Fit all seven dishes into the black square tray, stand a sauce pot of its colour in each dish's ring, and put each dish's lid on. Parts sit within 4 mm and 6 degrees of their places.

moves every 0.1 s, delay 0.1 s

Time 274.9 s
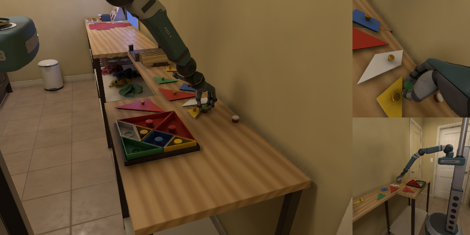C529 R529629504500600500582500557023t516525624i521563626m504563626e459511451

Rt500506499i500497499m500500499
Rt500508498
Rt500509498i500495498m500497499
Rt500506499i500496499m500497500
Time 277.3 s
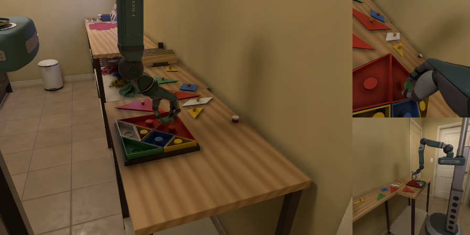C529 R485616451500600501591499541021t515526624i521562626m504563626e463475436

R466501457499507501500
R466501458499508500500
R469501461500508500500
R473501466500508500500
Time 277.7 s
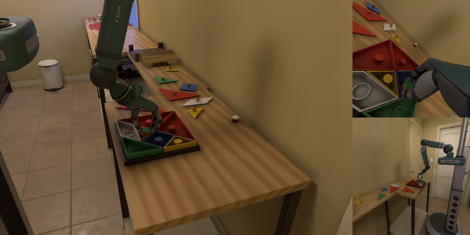C529 R471616433500600501595500530021t515526624i521562626m504563626e468479428

R481506475499506500500
R489511486499503500500
R496508494
hold
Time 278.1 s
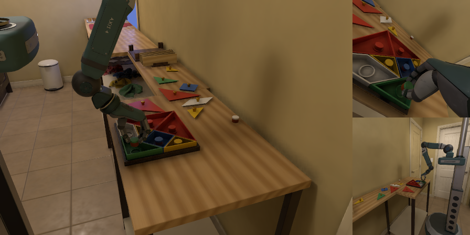C529 R465619426500600500597500525021t515526624i521562626m504563626e470485423

R500500499
hold
hold
hold
hold
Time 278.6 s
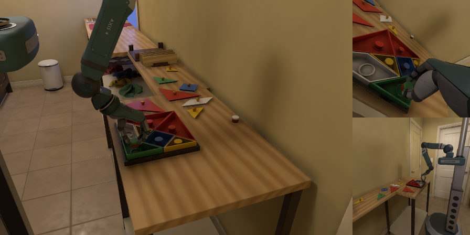C529 R465619425500600500597500525021t515526624i521562626m504563626e470485423

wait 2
R501506500
R502512500500501500500
R501513500
R500511500
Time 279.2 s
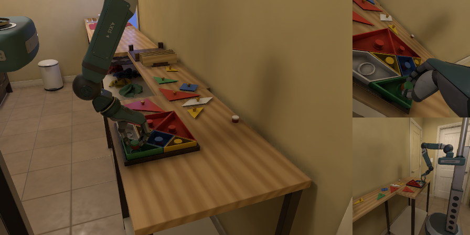C529 R466623425500600500597500524021t515526624i521562626m504563626e471489423

R500509500
R500507500500500500500
hold
R500501500
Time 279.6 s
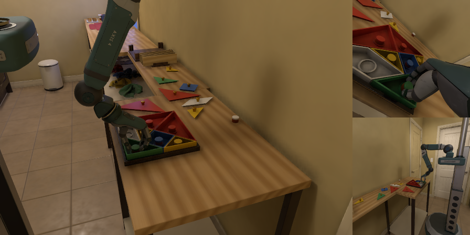C529 R466626425500600500597500524021t515526624i521562626m504563626e472492423

hold
hold
Rt501505499i500497499
Rt500502500i500499500m500499500
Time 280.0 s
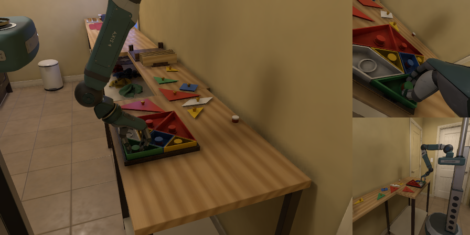C529 R466626425500600500597500524022t515526624i521562626m504563626e472492423

Rt500499500i500501500m500501500
Rt500497500i500503500m500503500
Rt500495500i500505500m500505500
hold
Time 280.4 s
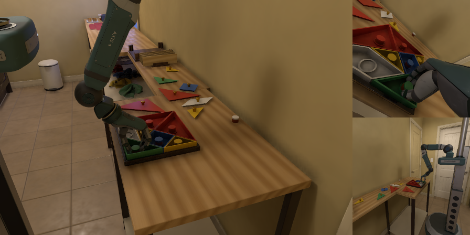C529 R466626425500600500597500524026t515524624i521564626m504565626e472492423

Rt500498500i500506500m500505500
hold
Ri500506500
hold
Ri500505500
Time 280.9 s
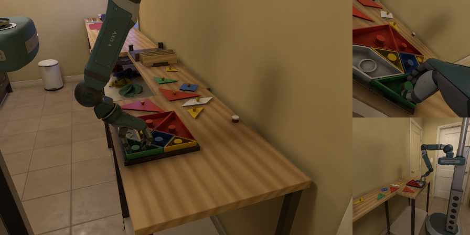C529 R466626425500600500597500524032t516523624i520569625m504570626e472492423

Rt499497500i500505500
Ri500505500
Rt499496500i501505500
Rt499498500i501504500m501499499
R500498500t500503500i501499500m501498499
R500488500t500508499i500496500m500497499
R503478502t501513498i500492499m500496499
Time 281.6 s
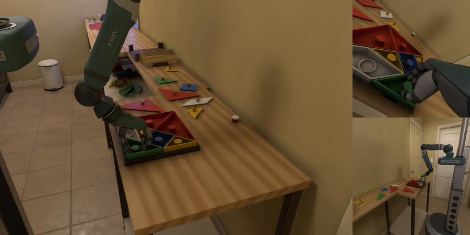C529 R466624425500600500597500524028t516526624i521569625m504569625e471490423

R518479511500498500500t501512498i500492499m500496499
R535486522500496500500t499493502i500503501m500503501
R546491529500495500500t499489502m500504501
R551492532500495500500
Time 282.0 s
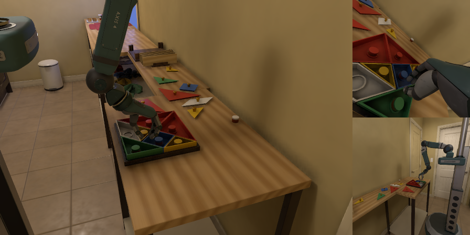C529 R479617434500600500596500529026t515528624i521567625m504569625e468478426

R552491532500496500500t500496500
R552491532500496500500
R552491533500496500500
R552492533500497500500
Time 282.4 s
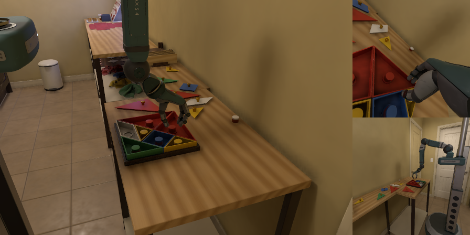C529 R502614448500600500594500535031t515524624i521569625m504570625e465474430

R553491532500498500500
R552491531500498499500
R551491532500498499500
R551492533500498499500
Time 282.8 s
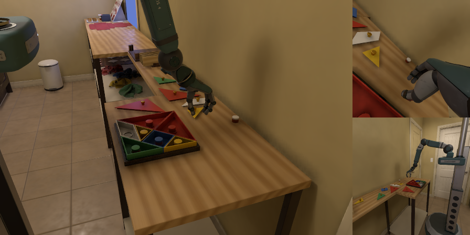C529 R525610462499600500592501538031t515524624i521569625m504570625e465478433

R552492533500498499500
R551492531
R548492529501499499500
R543493526
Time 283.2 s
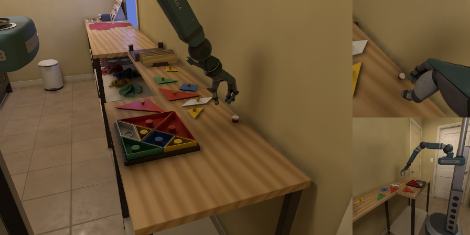C529 R544607475499600500592501540031t515524624i521569625m504570625e466486436

R533496520500499499500
R523497514
R512498507
R504500502
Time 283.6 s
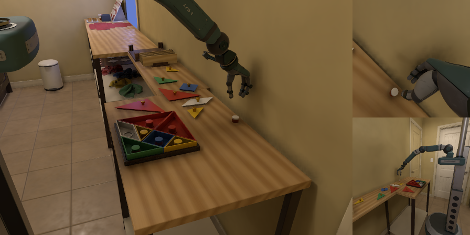C529 R557605483499600500591501541031t515524624i521569625m504570625e467502438

hold
hold
hold
R500505500
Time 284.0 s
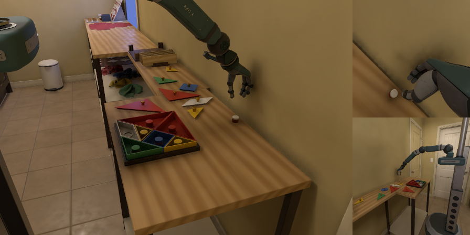C529 R558605483500600500591500541031t515524624i521569625m504570625e467502438

R500513500e500513500
R500521499e500520500
R500525500e500524500
R500523500e500523500
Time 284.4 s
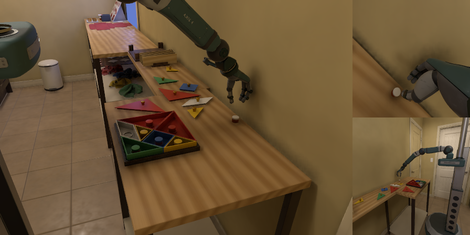C529 R558612483500600500591500541031t515524624i521569625m504570625e467507438

R500519500e500520500
R500515500e500515500
R500508500e501507501
hold
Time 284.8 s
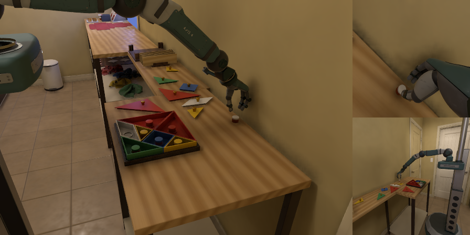C529 R558620483500600500591500541031t515524624i521569625m504570625e467516438

Re501500500
hold
hold
R500511499t500496500i500504500m500503500
R500521497m500504500
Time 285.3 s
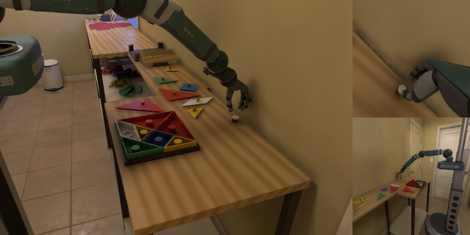C529 R558620483500600500591500541031t515524624i521569625m504570625e467517438

R501524498i500504500
R501520499
R500512500
hold
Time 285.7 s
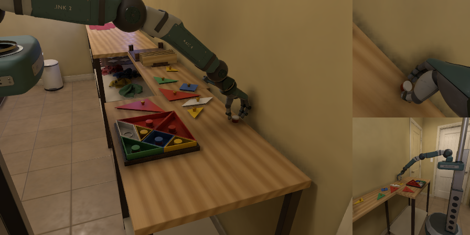C529 R558629482500600500591500541039t515520624i521574625m504574625e467527437

R500500500
hold
Rt500505500i500495500m500495500
hold
Rt500505500i500495500m500495500
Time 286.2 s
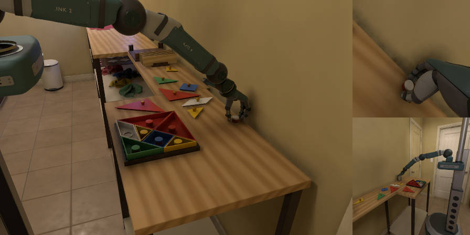C529 R558630482500600500591500541034t515522624i521572626m504571625e467528437

Rt500504500i500495500m500495500
Rt500503500i500495500m500495500
Rt500503500i500494500m500495500
Rt500499500i500497500m500495500
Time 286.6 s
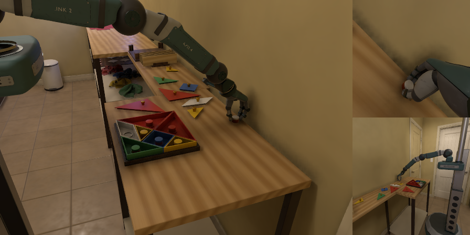C529 R558630482500600500591500541025t515526624i521566626m504566625e467528437

Rt500501500m500499500
Rt500506499i500497499m500499499
Rt501509498i500496498
Ri500495499m500498499
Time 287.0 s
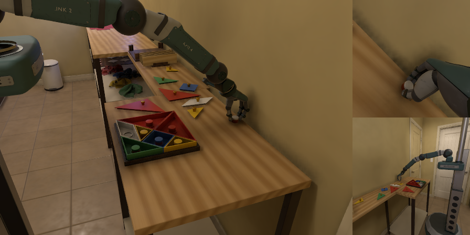C529 R558630482500600500591500541023t515526624i521564626m504564626e467528437

hold
Ri500495499m500497499
hold
hold
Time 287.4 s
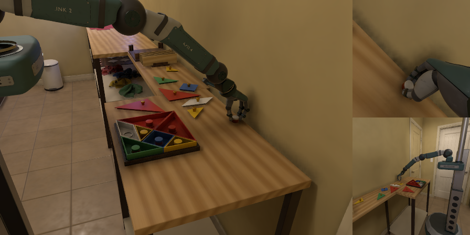C529 R558630482500600500591500541022t515527624i521564626m504564625e467528437

R500498500
R500491500e501490500
R500483500e500481500
R499478500e501477500
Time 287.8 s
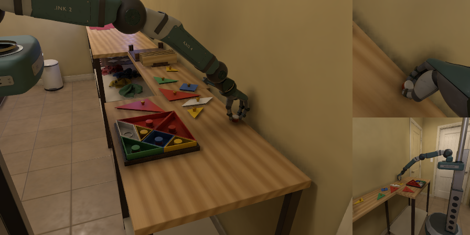C529 R558627482500600500591500541022t515527624i521564626m504564625e467523437

R500478500e500478500
R500481500e500481500
R499485499e500484500
R499487499e499487500
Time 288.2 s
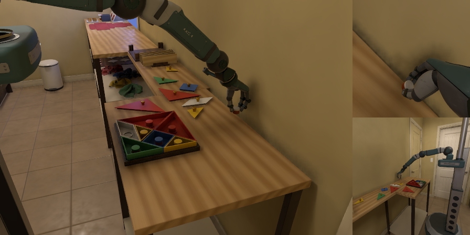C529 R558618482500600500591500541022t515527624i521564626m504564625e467514437

R500492500
hold
hold
hold
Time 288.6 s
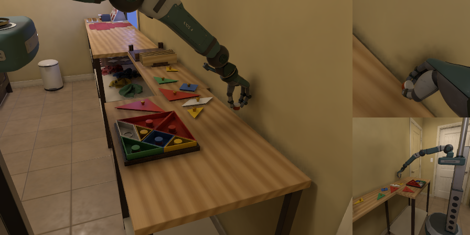C529 R558615482500600500591500541022t515527624i521564626m504564625e467513437

hold
R487499496
R473500492
R460499489500499500500
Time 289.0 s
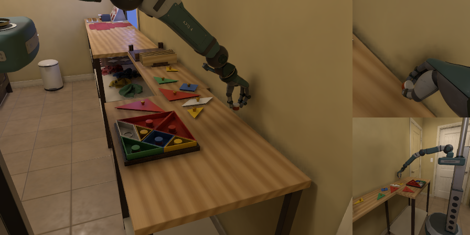C529 R554615481500600500591500541022t515527624i521564626m504564625e467504438

R451500486
R447500485500499501500
R445501485500498501500
R445501486
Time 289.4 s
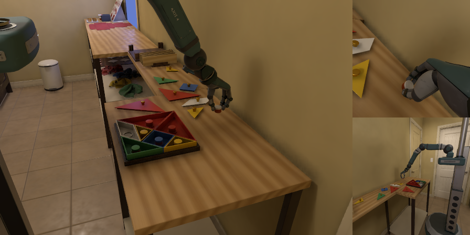C529 R533615475500600501590499543022t515527624i521564626m504564625e465487439

R445501486500498501500
R445501485499498501500
R446501485499497501500
R446501486
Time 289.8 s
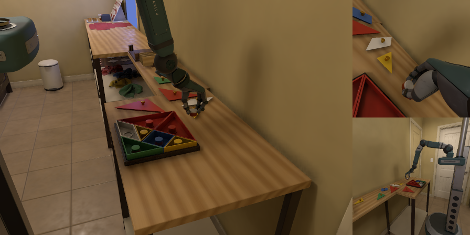C529 R509616468500600500589500546022t515527624i521564626m504564625e462478440

R445501486500497501500
R445501485500497500500
R445501485500497500500
R445501486500496501500
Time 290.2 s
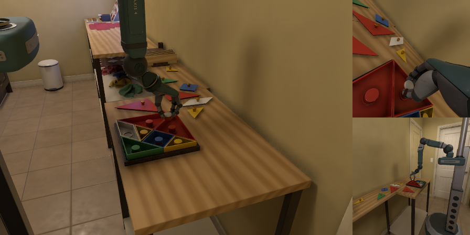C529 R488616462501600500587499549022t515527624i521564626m504564625e460475442

R446501486500496501500
R449501487500496501500
R454502488500496501500
R466505491500496500500
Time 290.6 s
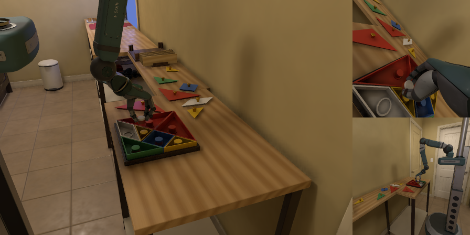C529 R464616455500600500584500554022t515527624i521564626m504564625e458477446

R480508495
R490506498500499501500
hold
hold
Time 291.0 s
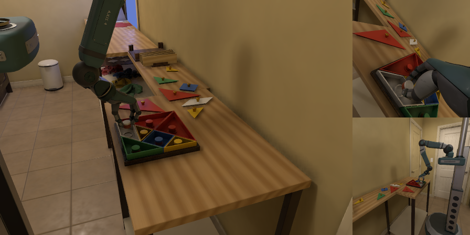C529 R454618452500600500582500557022t515527624i521564626m504564625e458483450

hold
hold
hold
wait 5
R499505499
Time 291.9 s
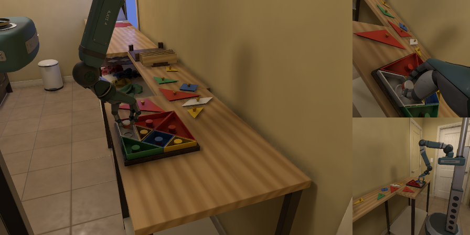C529 R454618452500600500582500557022t515527624i521564626m504564625e458483450

R498510498
R498511498
R499510499
R500506500
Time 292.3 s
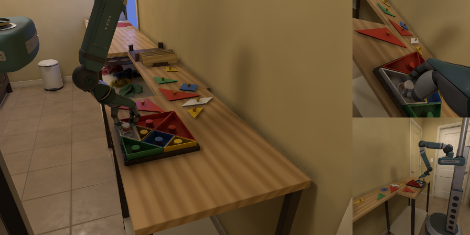C529 R453622452500600500582500557022t515527624i521564626m504564625e458488450

hold
hold
Rt500503500i500497500m500499500
Rt501500500i500499500m500499500
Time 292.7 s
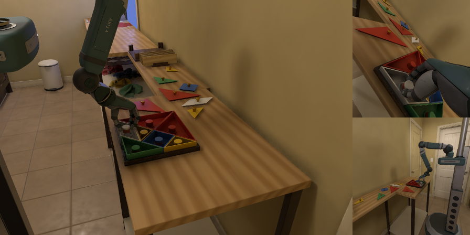C529 R453623452500600500582500557022t515527624i521564626m504564625e458488450

Rt500498500i500502500m500502500
Rt500496500i500504500m500504500
hold
hold
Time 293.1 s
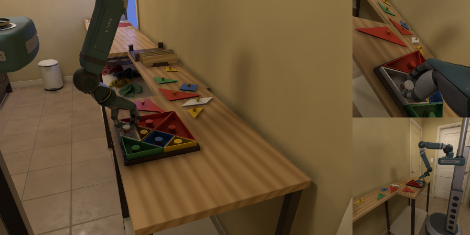C529 R453623452500600500582500557027t515526624i522568626m504567626e458488450

Rt500496500
hold
Rt500496500
hold
Rt500497501
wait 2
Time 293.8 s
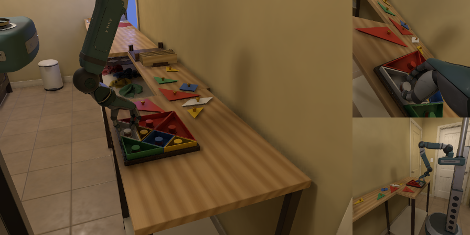C529 R453623452500600500582500557031t515523624i522568626m504568626e458488450

R500489499
R500476500
R503468502t500502500i500502499m500502499
R508467506m500502500
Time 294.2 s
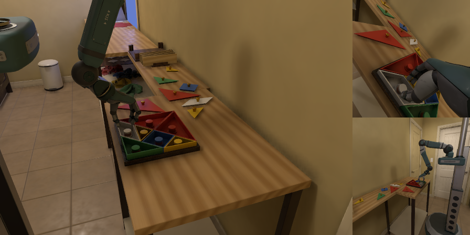C529 R454614452500600500582500557032t515521624i522568626m504568625e457478449

R523477517
R537490528500499500500
R544496533
R546498534
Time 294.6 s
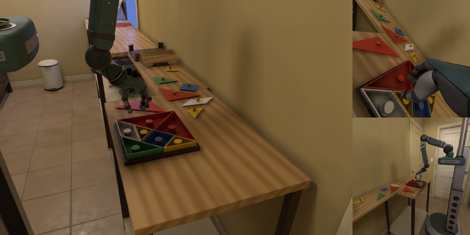C529 R468608463500600500582500558032t515523624i522570625m504570626e453467447

R542499531500499500500
R536499527
R528500521
R520500515
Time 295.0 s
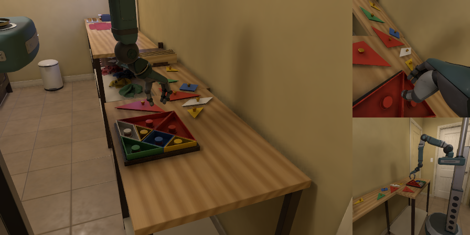C529 R484608475499600500581501558032t515523624i522570625m504570626e453468448

R510499507
R503499502
hold
hold
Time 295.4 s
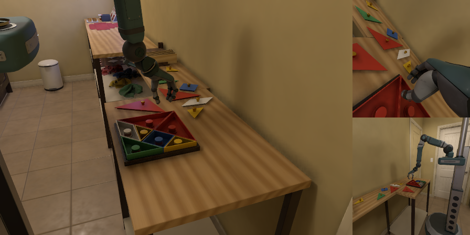C529 R486608477500600500581500558032t515523624i522570625m504570626e453468448

hold
B500500504
B499500510
B499500517
B498500524
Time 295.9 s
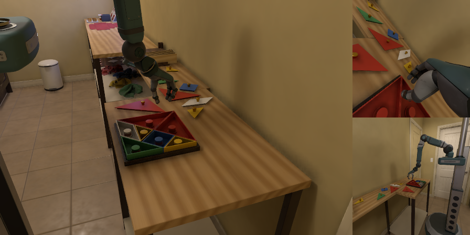C529 R485608478500600500581500559032t515523624i522570625m504570626e452468449

B497500530
R499500500 B497500536
B497500543
B496500549
